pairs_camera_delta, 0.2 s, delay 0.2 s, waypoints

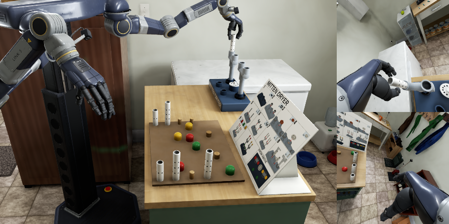R -204 -15 828, -1 88 48, 86 26 -45, 96, tips 15 -12 123, 21 106 124, 4 106 125, -13 107 122, -28 104 102. L 370 -425 1704, -2 86 51, -87 23 -44, 37, tips 15 -20 124, 24 -72 125, 6 -73 126, -10 -41 59, -22 -40 53. Base. Camera 756, 1 -88 -48

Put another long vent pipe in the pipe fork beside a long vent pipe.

R: position x=+0 y=+0 z=+0 rotation rx=+0.0 ry=+0.0 rz=-0.1 | L: position x=-8 y=-37 z=-33 grip=+2 thumb thumb_x=+0 thumb_y=+1 thumb_z=+0 index index_x=+0 index_y=-3 index_z=+0 middle middle_x=+1 middle_y=-1 middle_z=+0 ring ring_x=+0 ring_y=+1 ring_z=+6 little little_x=+1 little_y=+0 little_z=+6 | base forward=+0 left=+1 turn_left=+0.0
